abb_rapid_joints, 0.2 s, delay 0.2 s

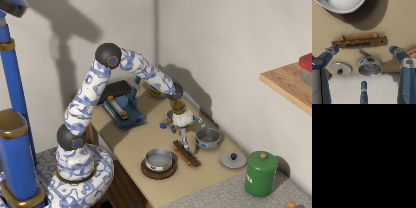R joints 9 24 -8 112 7 28 -65, 533 -134 97, 27 -8 -96, 71 69 14, 131, tips 0 -73 147, 63 37 147, -64 37 147. Torso joints 541. Base. Camera -570 -1270 1333, 52 64 -56, 77 -64 -1
MoveAbsJ [8.8,24.1,-8.2,111.6,6.7,28.5,-64.7], vmax, fine, tool0;
g_MoveTo 131.2;
Set_thumb [0.0,-73.5,146.6];
Set_index [63.5,37.1,146.7];
Set_middle [-63.9,36.9,146.7];
Set_torso [541.4];
Set_base [0.0,0.0,0.0];

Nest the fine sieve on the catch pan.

MoveAbsJ [9.6,36.9,-6.1,92.1,6.9,33.9,-64.7], vmax, fine, tool0;
g_MoveTo 131.9;
Set_thumb [0.0,-73.6,146.5];
Set_index [64.2,37.3,146.6];
Set_middle [-63.8,37.3,146.5];
